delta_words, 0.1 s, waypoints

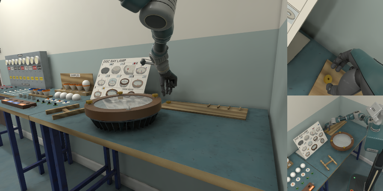R 115 180 898, -1 100 -1, 55 1 83, 36, tips 15 21 124, 24 72 125, 7 72 125, -10 40 66, -22 39 59. Base. Camera 249, -1 21 98, 100 5 0

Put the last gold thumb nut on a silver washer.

R right 1 down 11 away 7 tipaway 0t500500500i500499500r500500500l500500499 B500500500
